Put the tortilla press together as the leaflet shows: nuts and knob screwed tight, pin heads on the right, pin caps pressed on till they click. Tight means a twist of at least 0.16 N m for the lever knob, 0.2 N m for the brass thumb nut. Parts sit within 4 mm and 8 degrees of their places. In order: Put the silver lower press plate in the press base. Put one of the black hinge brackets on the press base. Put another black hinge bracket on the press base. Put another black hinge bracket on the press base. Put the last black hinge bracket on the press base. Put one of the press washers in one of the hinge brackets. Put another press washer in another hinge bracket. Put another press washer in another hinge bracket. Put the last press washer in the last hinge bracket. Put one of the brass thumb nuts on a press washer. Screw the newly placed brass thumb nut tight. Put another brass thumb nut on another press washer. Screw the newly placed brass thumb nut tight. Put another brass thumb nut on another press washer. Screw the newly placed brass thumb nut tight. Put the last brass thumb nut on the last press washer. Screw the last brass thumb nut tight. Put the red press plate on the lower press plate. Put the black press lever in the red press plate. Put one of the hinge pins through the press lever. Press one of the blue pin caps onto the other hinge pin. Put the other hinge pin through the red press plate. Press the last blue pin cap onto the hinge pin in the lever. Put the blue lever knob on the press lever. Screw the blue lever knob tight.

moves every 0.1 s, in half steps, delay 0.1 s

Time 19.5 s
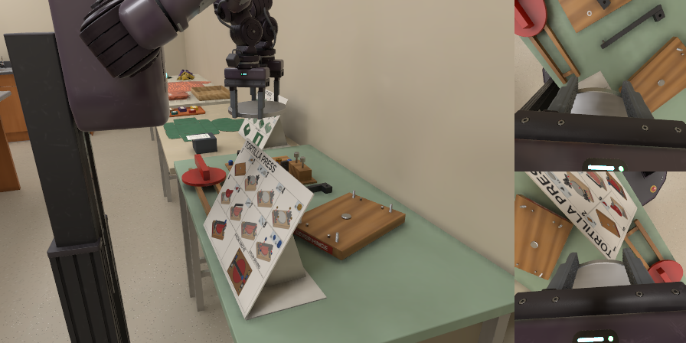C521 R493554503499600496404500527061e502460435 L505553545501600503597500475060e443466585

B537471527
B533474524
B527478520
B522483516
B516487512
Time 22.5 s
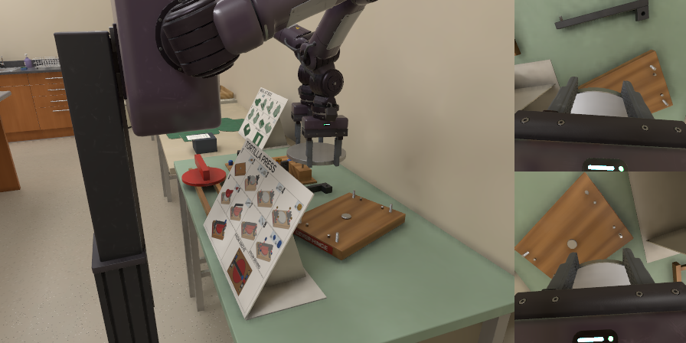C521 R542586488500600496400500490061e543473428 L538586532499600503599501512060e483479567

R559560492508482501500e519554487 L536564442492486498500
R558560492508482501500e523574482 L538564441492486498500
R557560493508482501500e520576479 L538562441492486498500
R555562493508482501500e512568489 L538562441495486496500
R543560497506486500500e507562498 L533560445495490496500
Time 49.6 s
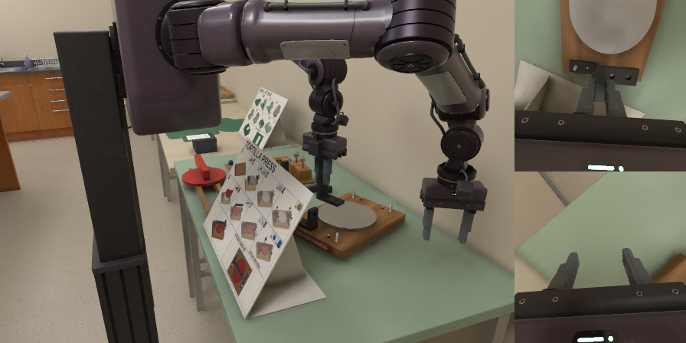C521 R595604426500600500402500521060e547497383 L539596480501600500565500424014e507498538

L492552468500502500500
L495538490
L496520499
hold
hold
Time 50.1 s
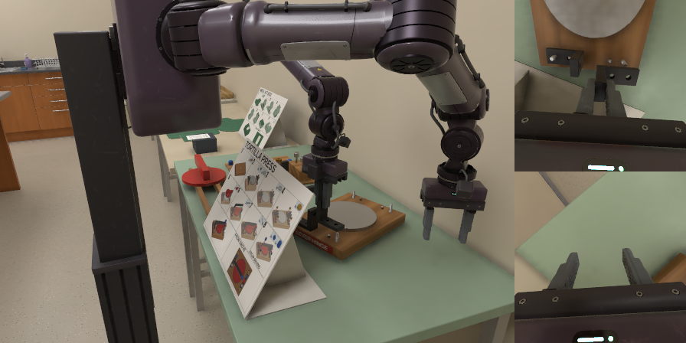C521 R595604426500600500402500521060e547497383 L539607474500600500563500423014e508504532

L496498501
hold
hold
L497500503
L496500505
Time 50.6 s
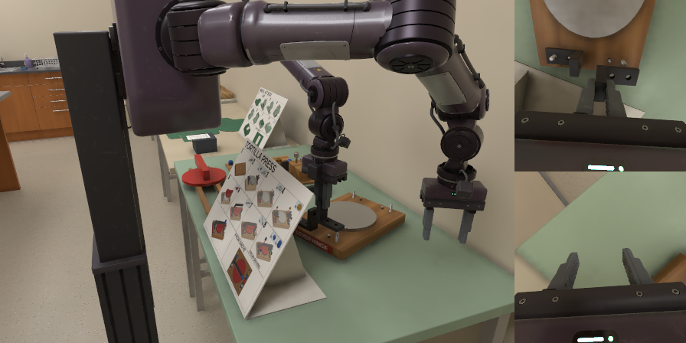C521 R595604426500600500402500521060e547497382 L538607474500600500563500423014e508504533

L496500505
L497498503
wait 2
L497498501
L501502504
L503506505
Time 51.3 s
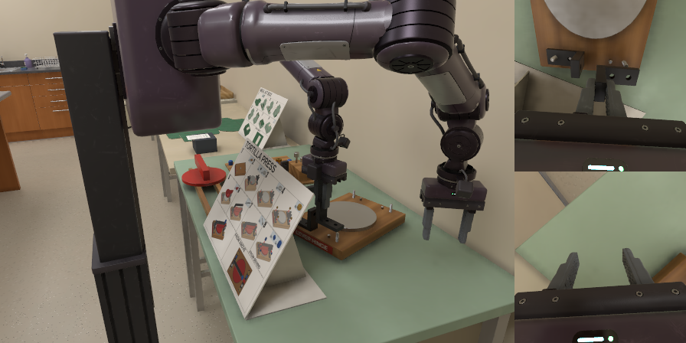C521 R595604426500600500402500521060e547497382 L538607474500600500563500423014e508504533

L503506505
L503506505
L503506505
L501506504
L501506504
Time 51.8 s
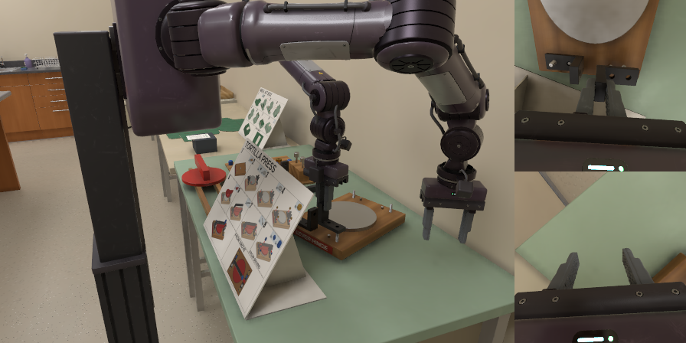C521 R595604426500600500402500521060e547497382 L540610476500600500563500423014e508506533

L499508504
L497508501
L497508501
L497508501
L497508501
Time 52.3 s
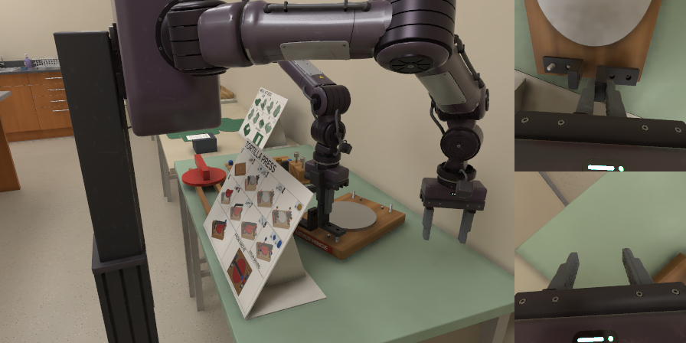C521 R595604426500600500402500521060e547497382 L540612476500600500563500423014e508507532

L497508501
L497508501
L497508501
L497508501
L497508501
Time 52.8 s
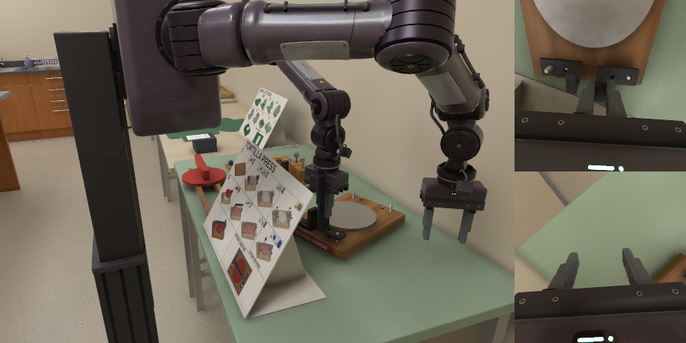C521 R595604426500600500402500521060e547497382 L540615476500600500563500423014e508509532

L497508501
L497508501
L496508501
L496508501
L497506501
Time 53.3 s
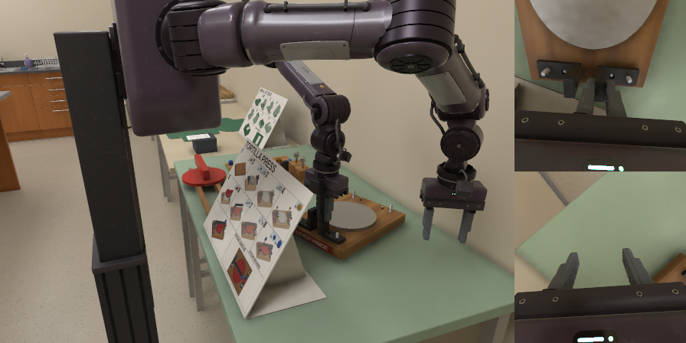C521 R595604426500600500402500521060e547497382 L540618476500600500563500423014e508511531

hold
hold
L497502501500500500511
hold
hold
hold
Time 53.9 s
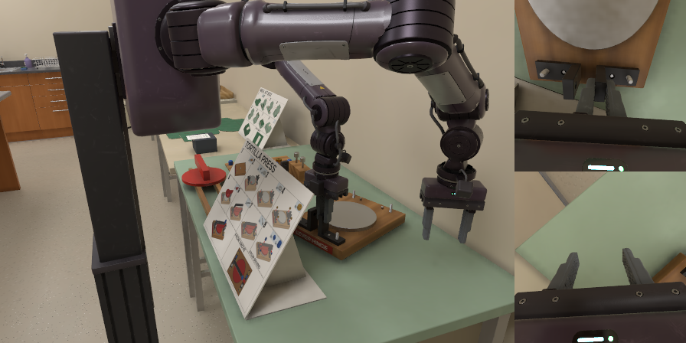C521 R595604426500600500402500521060e547497383 L540619476500600500563500423015e508511531

hold
hold
hold
hold
L497480503
L497462503
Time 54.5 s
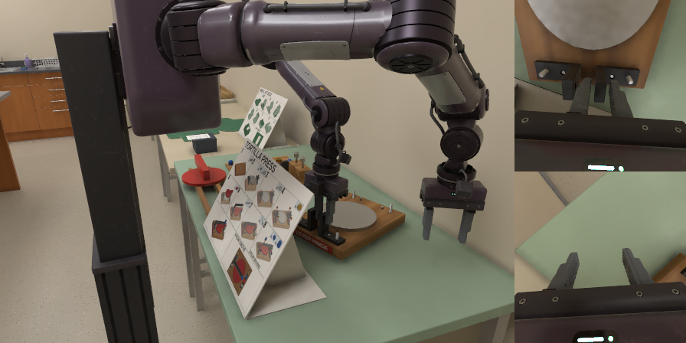C521 R595604426500600500402500521060e547497382 L540619476500600500563500423025e508510531

L496456505
L494460513
L489470545500494500500
L483482577500486500500
L479490603500476500500e467486582
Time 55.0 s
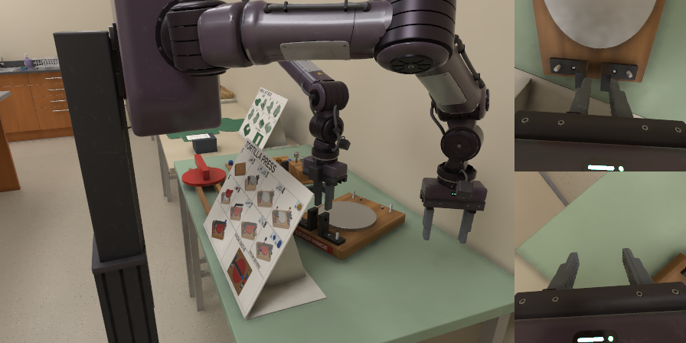C521 R595604426500600500402500521060e547497382 L539609480500600500565500424025e506505537

L475492616499468502500e457486587
L473492620499466502500e449486586
L473492620500466500500
L473492620502466501500
L473492620502466501500
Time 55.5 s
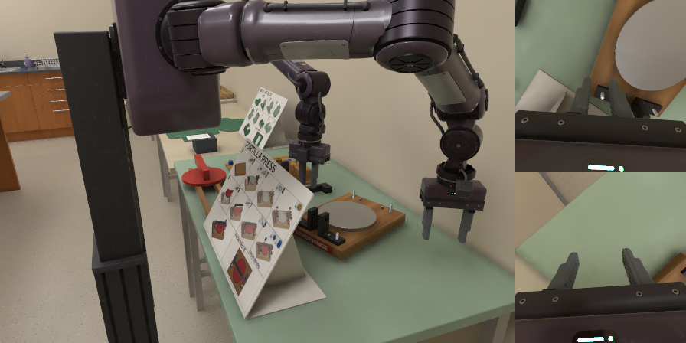C521 R595604426500600500402500521060e547497382 L532607514500600500585500448025e488501566

L473492620500466500500
L473492620500464500500e429488555
L473492620500464500500e431488545
L476492618500466500500e433492539
L476494612500472500500e443492526
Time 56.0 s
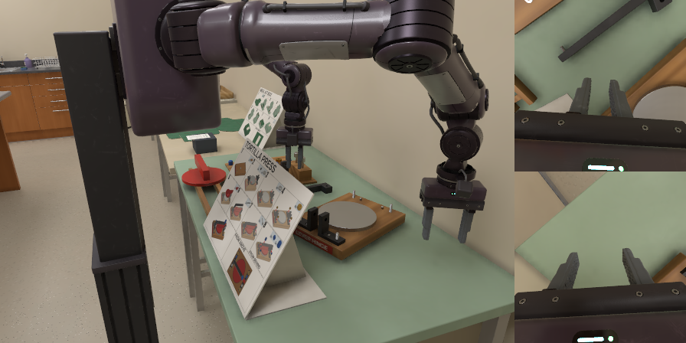C521 R595604426500600500402500521060e547497382 L526605544500600500597500476025e471498578

L477494602502478501500e453494520
L483494579502486501500
L488494551
L494496523
L498498506
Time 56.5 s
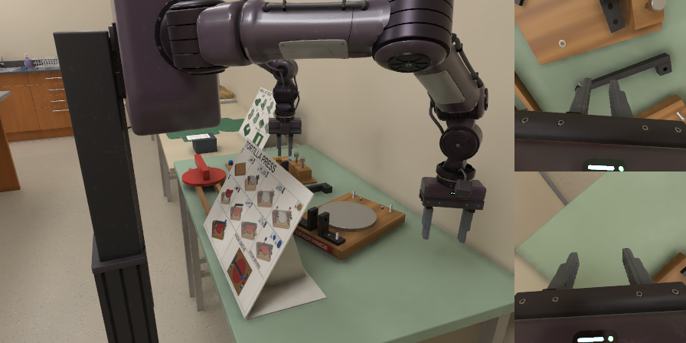C521 R595604427500600500402500521060e547497383 L520604569500600500600500493025e457497584

L499498497500500500500
hold
hold
B502506505
B506516515
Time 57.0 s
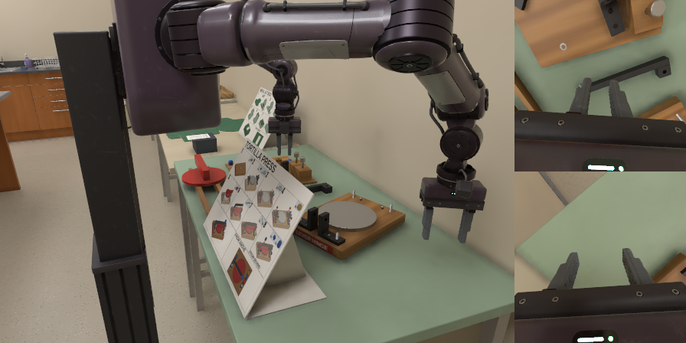C521 R595604427500600500402500520060e547497384 L520604569500600500600500493025e457497585

B510527525
B513537534
B516546541
B518553547
B519557551
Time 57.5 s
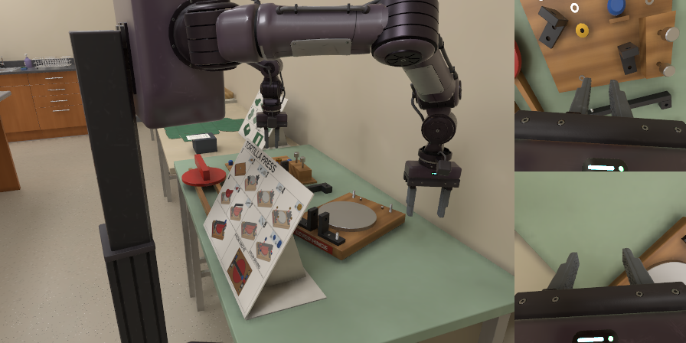C521 R597604460500600500401500510060e553497412 L507604594499600500600501503025e443497602

B519559553
B518558553
B518556551
L497498498 B517551547
B515545541
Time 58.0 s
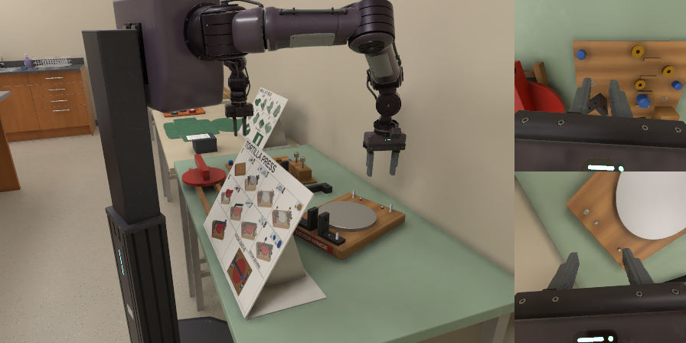C521 R587604530500600500401500489060e555497477 L471604641500600500597500525025e403497638

B512537534
B509526525
B506515514
hold
hold
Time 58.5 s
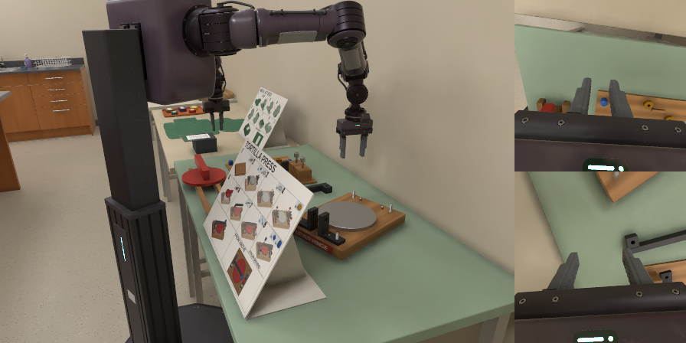C521 R578604561500600500402500479060e552497500 L451604660500600500594500534025e388497648

hold
hold
hold
hold
hold
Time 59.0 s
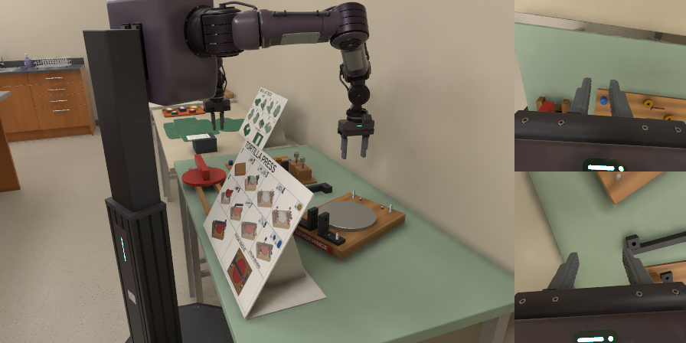C521 R579604559500600500402500479060e552497500 L452604659500600500594500534025e389497648

hold
hold
hold
R485500508500496500472
R467500521500490500500
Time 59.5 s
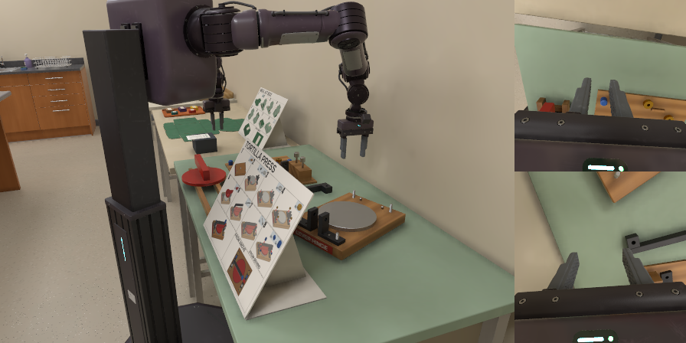C521 R579604560500600500402500479060e552497500 L452604659500600500594500534025e389497648

R447502535500468500500
R432502546500446500500
R423502552500430500500
R422504551500420500500e490490556
R422504551500418500500e487488559
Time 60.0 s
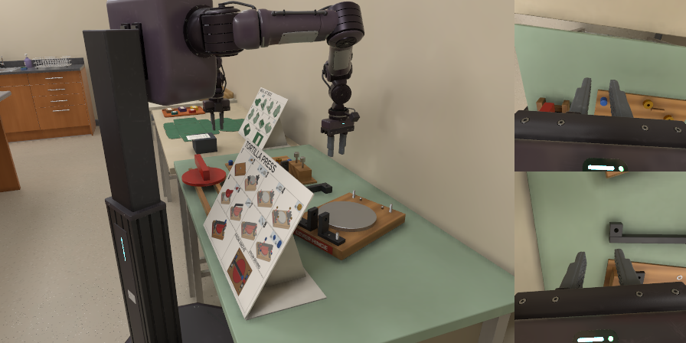C521 R562605571500600500422500438032e551496510 L452604659500600500594500534025e389497648

R423502552501418499500e482486565
R422502551500418500500
R423502552501418501500
R423504552501418501500
R425504551500420500500e471508562
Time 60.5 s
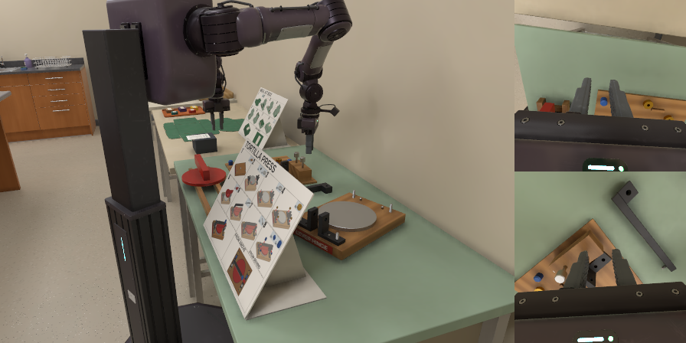C521 R540606586500600500490500401032e544493527 L452604659500600500594500534025e389497648

R425510548500428500500
R431514543500438500500
R455522529501460501500
R478528512501484501500
R493518502
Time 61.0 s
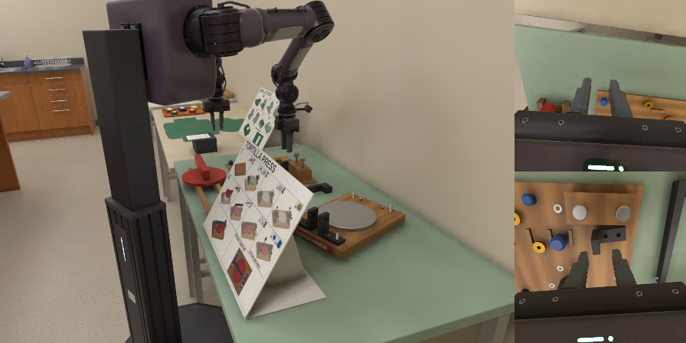C521 R524610597500600500542500409032e538495538 L452604659500600500594500534025e389497648

R500504497501500499500
hold
hold
R497512500
R494528500
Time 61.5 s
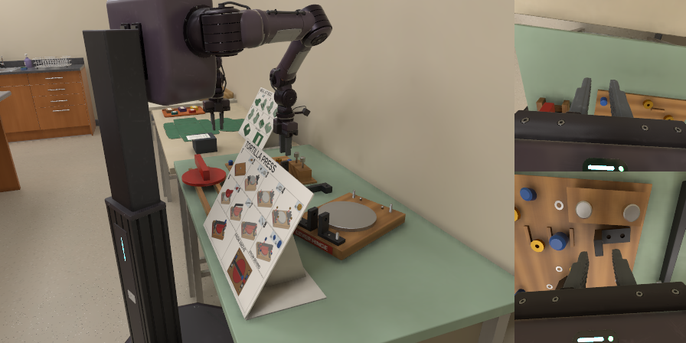C521 R523613597501600500544500410032e536498540 L452604659500600500594500534025e389497648

R496540499
R499544499501502501500
R500540497e493540505
R498528496500500500500e496538499
R498514496
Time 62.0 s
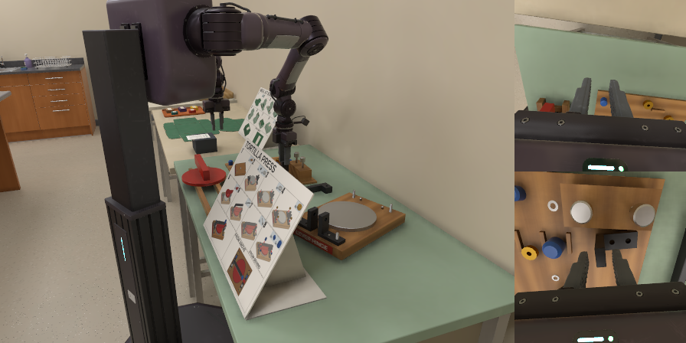C521 R522624598500600500543500410032e535507541 L452604659500600500594500534025e389497648

hold
hold
R500498497500500500468
hold
hold
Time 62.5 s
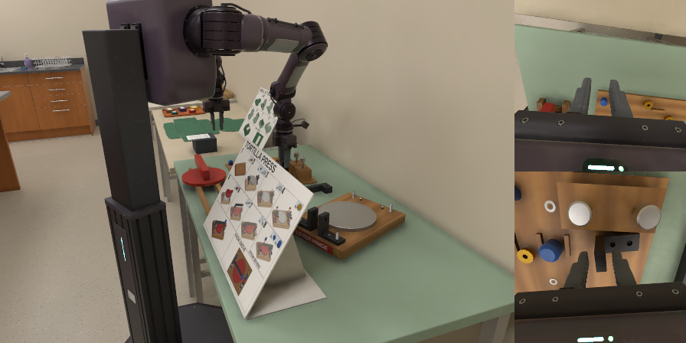C521 R522625598500600500543500410028e535508541 L452604659500600500594500534025e389497648

hold
hold
hold
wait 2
R500480497
R500458497
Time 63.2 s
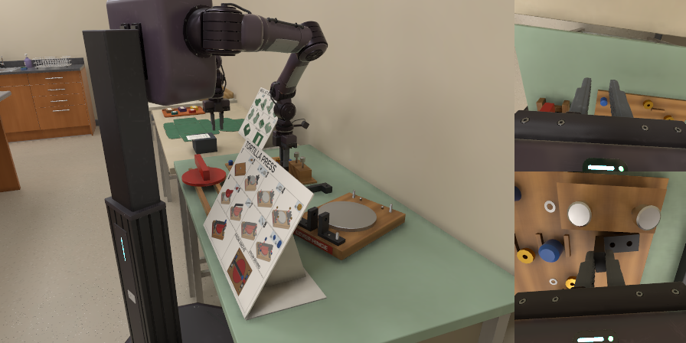C521 R522624598500600500543500410014e535507541 L452604659500600500594500534025e389497648

R500430497500504500500
R501412493500512500500
R509416484500524500500
R520436469500536500500
R526460448500552500500e530480449
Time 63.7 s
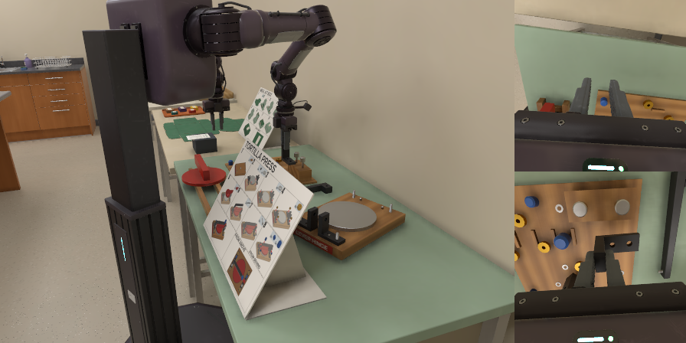C521 R524604595500600501527500404014e541496533 L452604659500600500594500534025e389497648

R527478428499564501500 Le507498501
R528490415499574501500
R531498406500582500500e531510412
R533498406500584500500e525508410
R533498406499584501500e518510408
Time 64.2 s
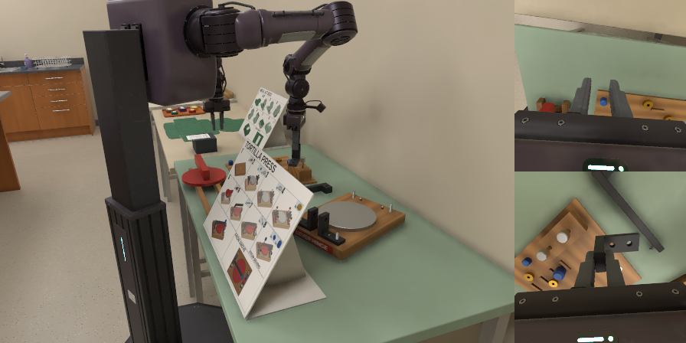C521 R533601573500600501456501410014e551496509 L452604659500600500594500534025e389497648

R539498409500584500500e510510409
R545502411500582500500e504508412 Le508500500
R554500417499584501500
R561498423499584501500
R570498431500584500500
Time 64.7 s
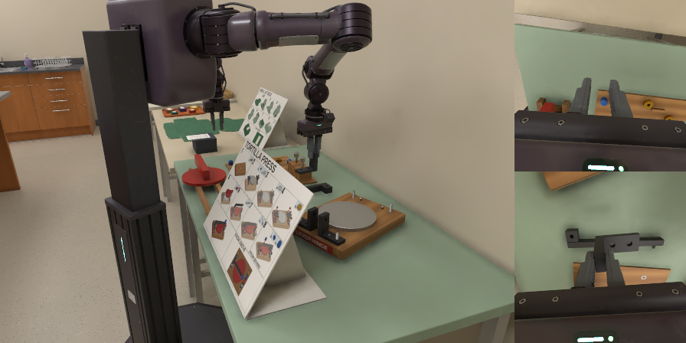C521 R548601550499600501405500469014e552498483 L452604659500600500594500534025e389497648

R575500435499584499500
R578498444499582499500e492500464
R581498446500584500500e493498472
R584498449500584500500
R584500449500580500500
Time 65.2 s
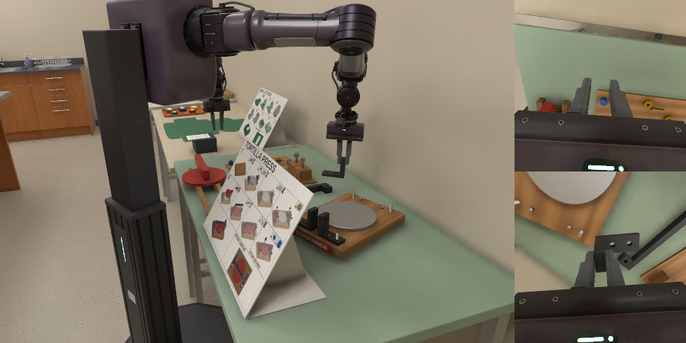C521 R570601535500600500412500548014e549499471 L452604659500600500594500534025e389496648

R575506449500564500500
R564512453500546500500
R539522468500526500500
R516526485
R503518494499502499500
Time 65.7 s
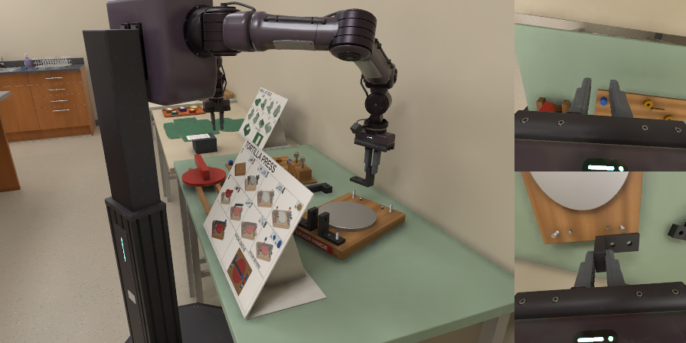C521 R585607525499600500436499577014e549502470 L452604659500600500594500534025e389496648

hold
hold
hold
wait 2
R497498500
R496498502
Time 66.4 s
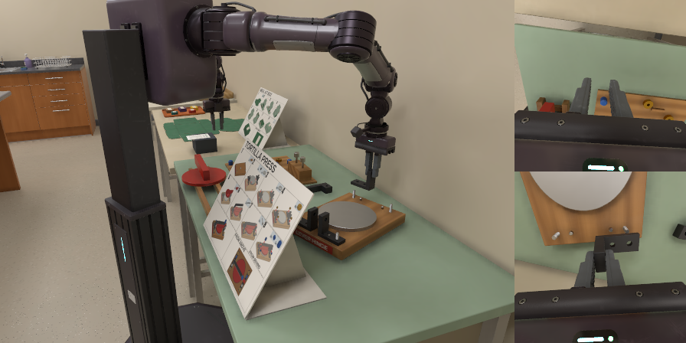C521 R585607525500600500436500577014e549502470 L452604659500600500594500534025e389496648

hold
hold
hold
R496498499
R493502496
R491504495
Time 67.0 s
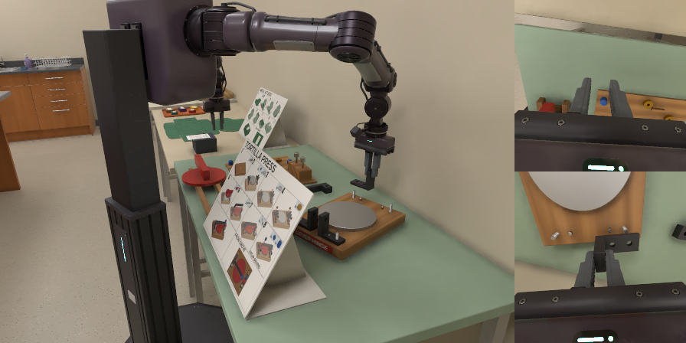C521 R585608525500600500436500577014e549503470 L452604659500600500594500534025e389496648

R491504492
R493504493
R491504495
R493506496
R494506497
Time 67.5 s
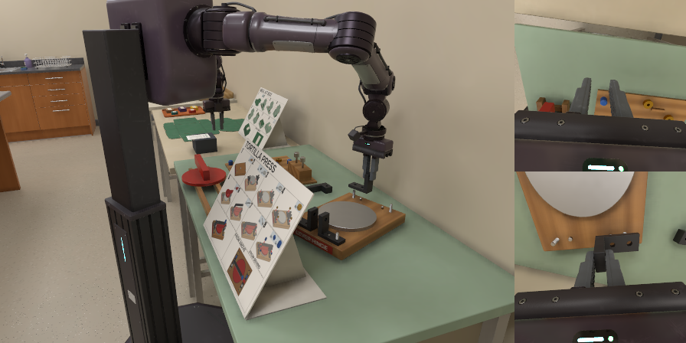C521 R583610524500600500436500577014e548503469 L452604659500600500594500534025e389496648

R494508497
R496508499
R499508499
R499508499
R497508500
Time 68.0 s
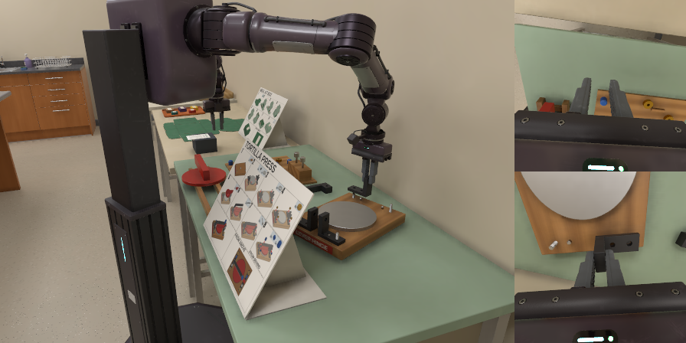C521 R583613523500600500436500577014e549504470 L452604659500600500594500534025e389496648

R497508500
R499508499e503500511
R497508497e503500511
R497506500e503504511
R497508500e502504510
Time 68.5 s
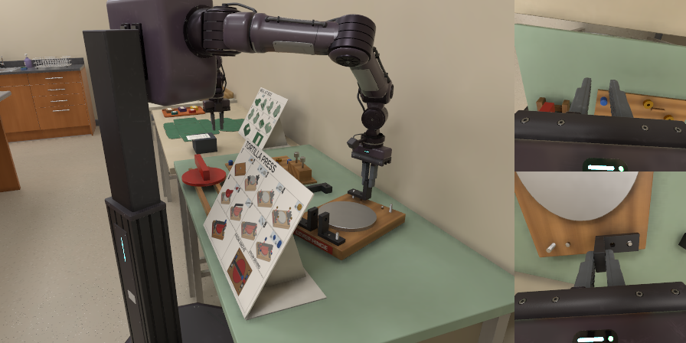C521 R583616523500600500436500577014e549505471 L452603659500600500594500534025e389496648

R499508499e502504510
R499508499e502504510
R496508499e503504511
R496508499
R497504500
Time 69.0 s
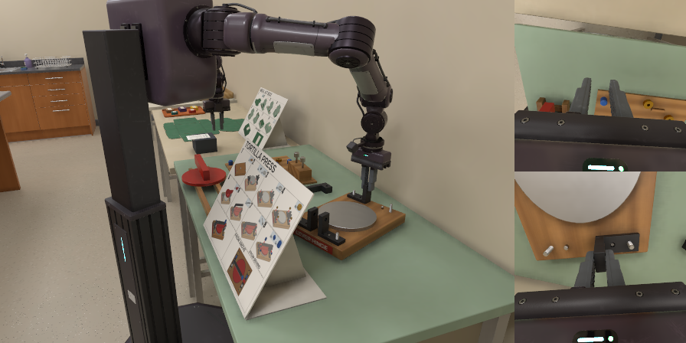C521 R583618523500600500436500577014e549506472 L452604659500600500594500534025e389496648

R497498500
hold
R499498499
hold
hold
hold
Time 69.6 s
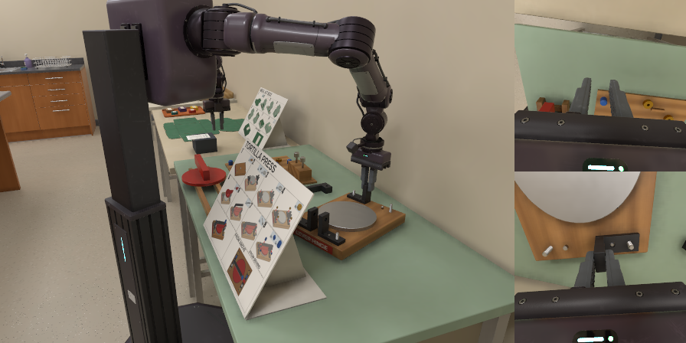C521 R583618523500600500436500577014e549506472 L452604659500600500594500534025e389496648

R499498499500500500511
hold
hold
hold
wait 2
R497482500
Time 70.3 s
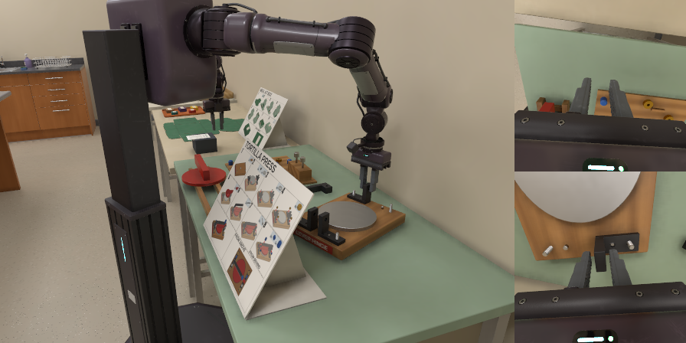C521 R583618523500600500436500577025e549506472 L452604659500600500594500534025e389496648

R497464500501500499507
R494456500
R489460503500498500500
R471474523499492501500
R451488545500486500500
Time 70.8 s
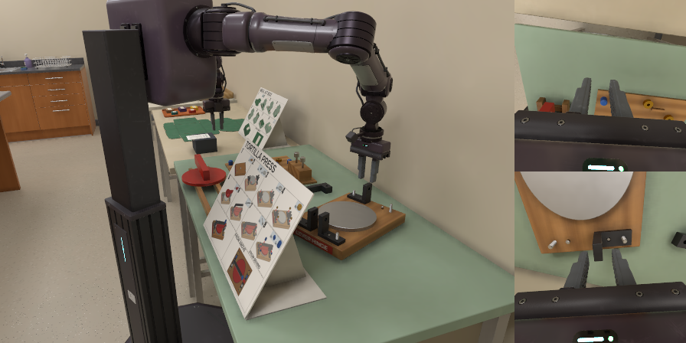C521 R580609526500600501434499575032e548503469 L452603659500600500594500534025e389496648

R430498563499472499500
R417500574499456499500e515496549
R412500580500448500500
R412502580500444500500
R412504577500442500500
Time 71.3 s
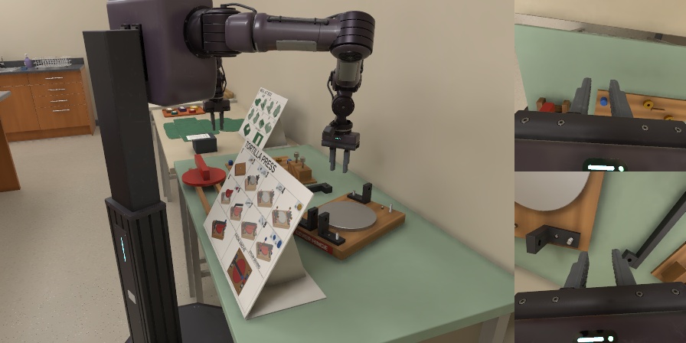C521 R561609543500600500412500548032e551502478 L452604659500600500594500534025e389497648

R412502577501444501500
R412502577501444501500e504502588
R412502577500444500500
R413502578500444500500
R413502578500442500500
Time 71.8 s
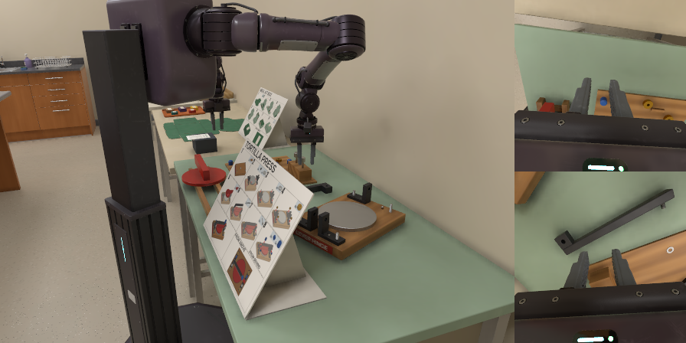C521 R536610565500600500400500495032e552504499 L452604659500600500594500534025e389496648

R413502575500442500500e476504605
R413502575500444500500e467502605
R415502577501444501500e458504603
R415502577501444501500
R416502575500444500500
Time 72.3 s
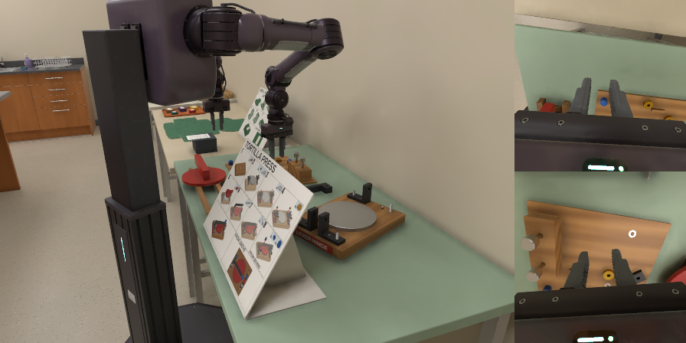C521 R509612588500600500421500439032e541506532 L452604659500600500594500534025e389496648

R415502574500448500500
R419500572503458500500
R427500563503470500500e433504569
R446500545501484501500e445502552
R465500530
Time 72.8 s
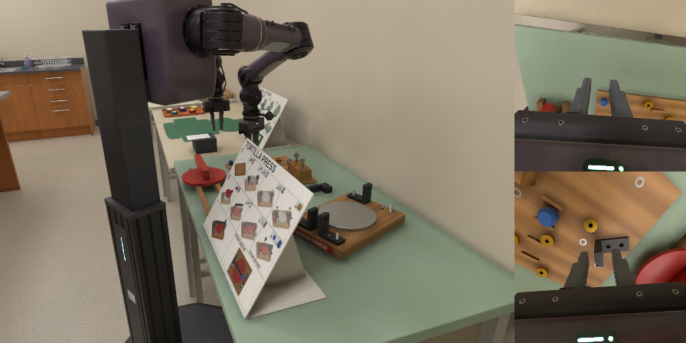C521 R488612606500600500447500415032e524507552 L452604659500600500594500534025e389496648

R484498512
R497498500501500499500
hold
hold
hold
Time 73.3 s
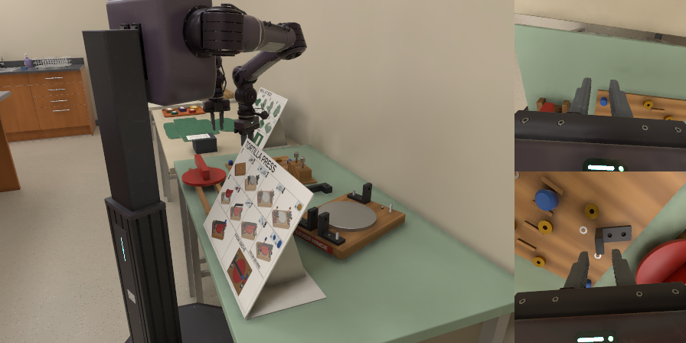C521 R487612608500600500447500415032e522507553 L452604659500600500594500534025e389496648

hold
hold
R503500494
hold
R501498496
hold
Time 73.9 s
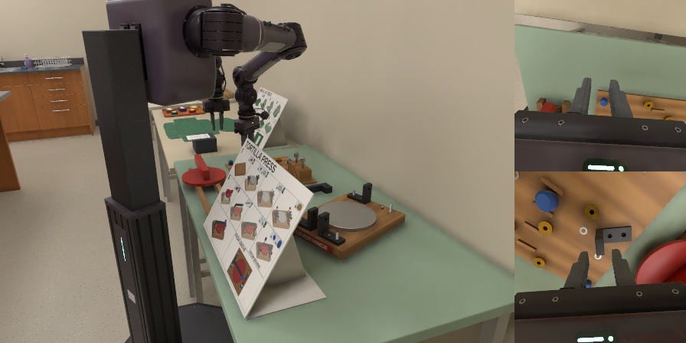C521 R487613608500600500447500415032e522507553 L452604659500600500594500534025e389497648

hold
R499512499
R500528500
R501540499
R501544499
